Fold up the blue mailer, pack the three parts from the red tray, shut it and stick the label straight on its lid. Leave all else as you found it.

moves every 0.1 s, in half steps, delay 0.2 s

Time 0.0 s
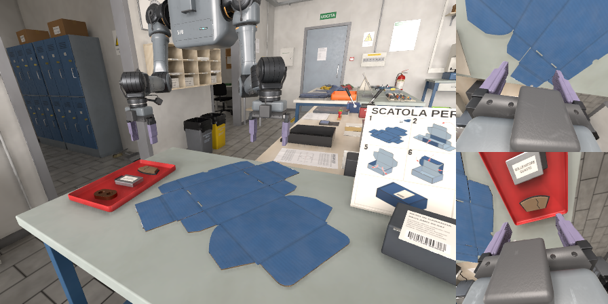C520 R416561451500600500413500549094e414511541 L530555417500600500413500548094e522517506

hold
R500494500 L500494500
R500480500e500482500 L500480500e500482500
R500466500e500464500 L500466500e500464500
R500460498e500456500 L500460498e500456500
R500466500e500462500 L500466500e500462500
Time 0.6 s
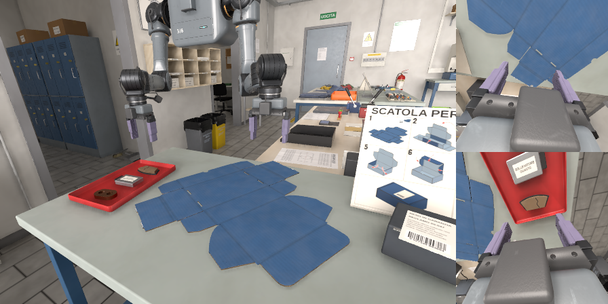C520 R416557451500600500413500549094e414509541 L530552417500600500413500548094e522515506

R500480500e500476500 L500480500e500476500
hold
hold
hold
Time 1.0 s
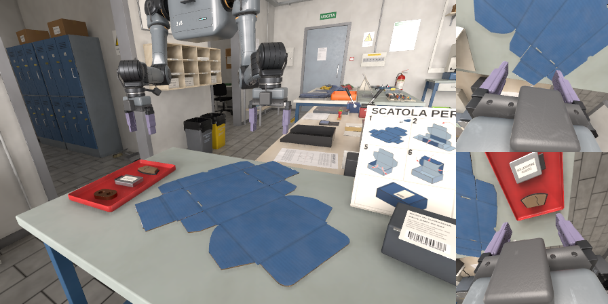C520 R416551451500600500413500549094e414501541 L530546417500600500413500549094e522507506

hold
L500498500
R497500503 L496498501 B500500501
R491500512500502500500 L487500501500502500500 B502502505
R483500521500504500500 L477500501500504500500 B504503511
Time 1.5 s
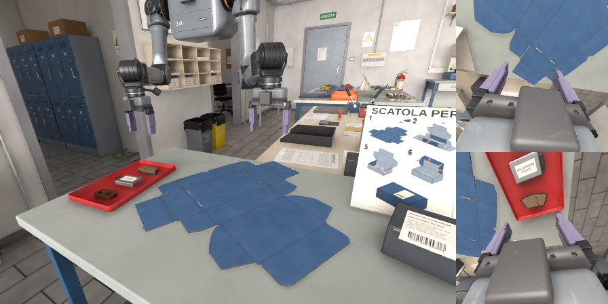C520 R416551451500600500413500549094e414501541 L530546417500600500413500548094e522508506

R479498522500506500500 L472500498500506500500 B505504515
R474498523500506500500 L469500499500506500500 B505505515
R476502523500506500500 L471500502500506500500 B505505514
R484500515500504500500 L479500502500504500500 B504504511
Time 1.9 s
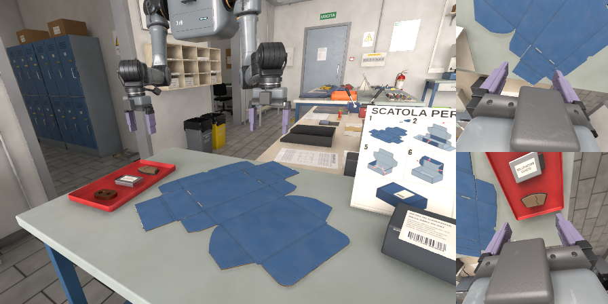C520 R416551451500600500413500549094e414503541 L530546417500600500412500548094e524508506

R492500508 L487500501
hold
hold
hold
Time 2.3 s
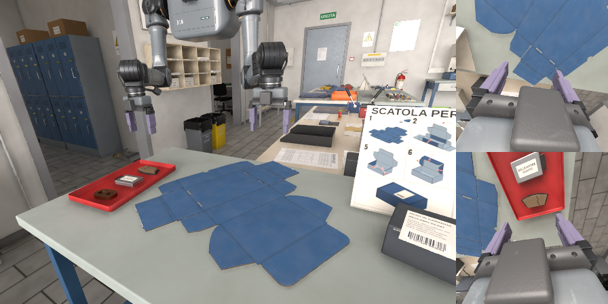C520 R416551451500600500412500548094e414504541 L530546417500600500412500548094e525508506

hold
R500500500 L484530499500480500500
L469560499500460500500
L463570500500454500500
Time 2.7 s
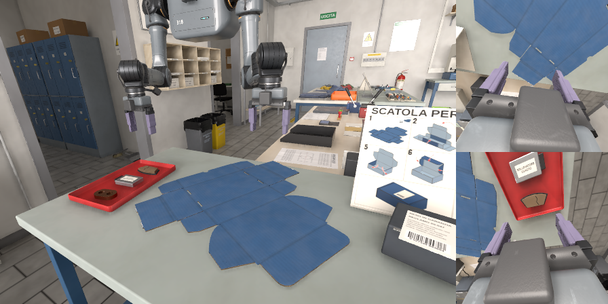C520 R416551451500600500413500548094e414504541 L529547417500600500411500546094e525508506

L464568498500454500500
L464568498500454500500
L464568498498454500500
L464570498498454500500
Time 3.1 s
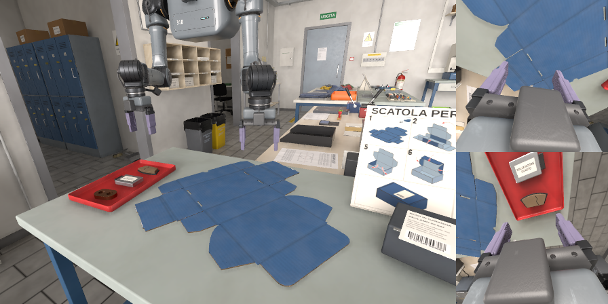C520 R416551451500600500412500548094e414504541 L521562417500600500401500513094e525508507

L464568498500454500500
L464568498500456502500
L467562499498458500500
L479538502500474500500
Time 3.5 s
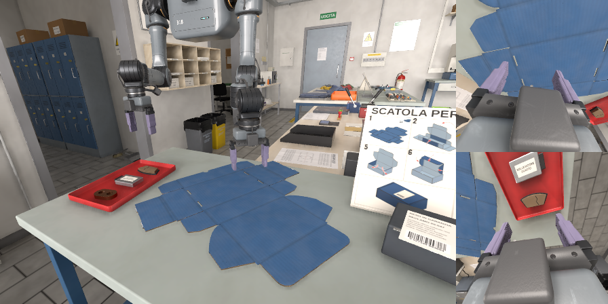C520 R416551451500600500413500548094e414504541 L513578416500600501403500477094e520507504

hold
L500500498
hold
hold
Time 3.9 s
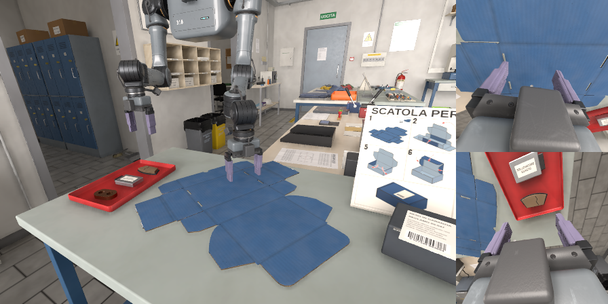C520 R416551451500600500412500548094e414504541 L510585416500600500407500462094e515507502

hold
Le521502509
Le533504509
Le531502507
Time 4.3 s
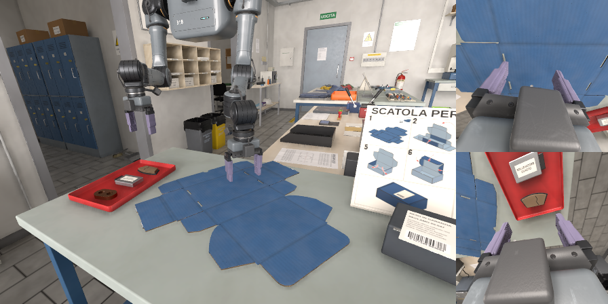C520 R416551451500600500412500548094e414504541 L509585416500600500407500463094e515507502

Le526502502
Le525500499
Le524500495
Le524498491
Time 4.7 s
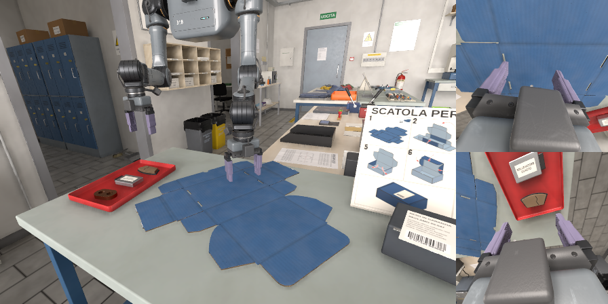C520 R416552451500600500412500548094e414504541 L509585416500600500407500463094e522507503

Le525496487
Le526496483
Le527494479
Le528492475
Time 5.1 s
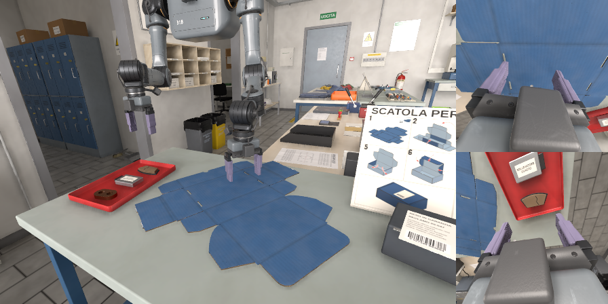C520 R416551451500600500412500548094e414504541 L509585416500600500407500463094e527507501

Le531490470
Le534488467
L500500500500500500500e537486463
Le540482460
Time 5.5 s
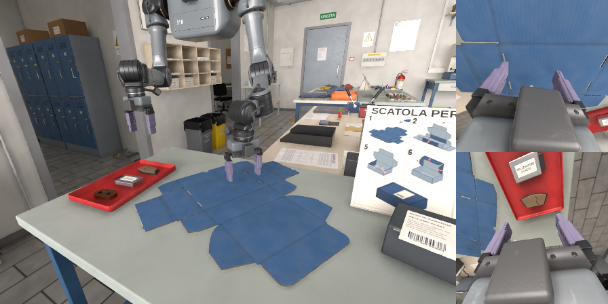C520 R416551451500600500413500548094e414504541 L509585416500600500407500463094e534505495

Le540478458
Le541474456
Le541470452
Le539466451
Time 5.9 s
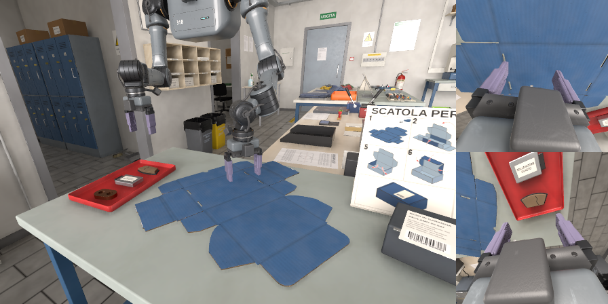C520 R416551451500600500412500548094e414504541 L509585416501600499407500463094e543501487

L502500500e529472461
Le515486481
hold
hold
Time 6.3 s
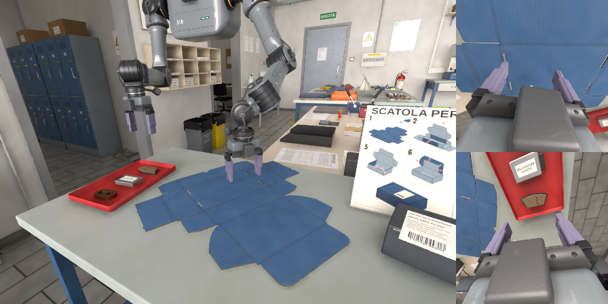C520 R416551451500600500412500548094e414504541 L510585416501600500407500463094e551495477

hold
hold
Le506490489
Le516478475
Le519474467
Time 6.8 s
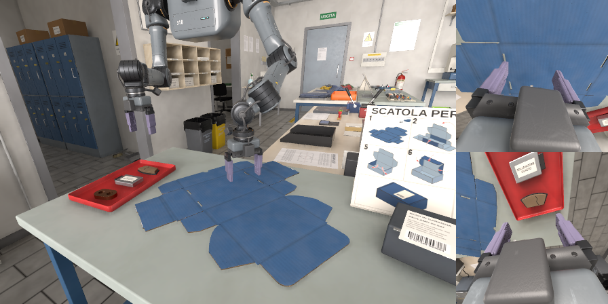C520 R416551451500600500412500548094e414504541 L510585416500600500407500463094e551494477

Le518472467
L500500500e516472467
Le514470466
Le511470468
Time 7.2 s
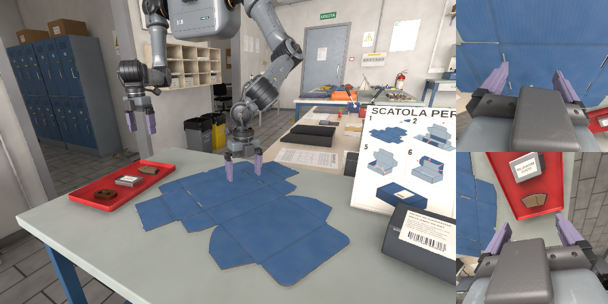C520 R416551451500600500412500548094e414504541 L509585416500600500407500463094e555489470

Le509470469
Le506470471
Le505470470
Le504472472
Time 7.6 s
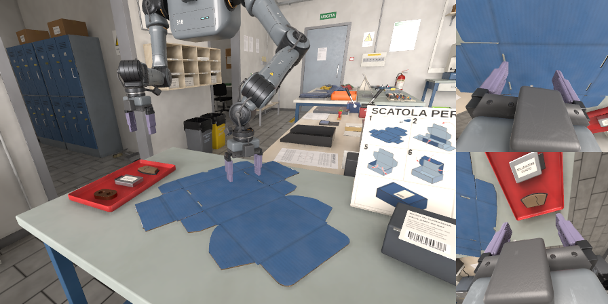C520 R416551451500600500412500548094e414504541 L509585416500600500407500463094e557483463

hold
hold
L500500502
hold
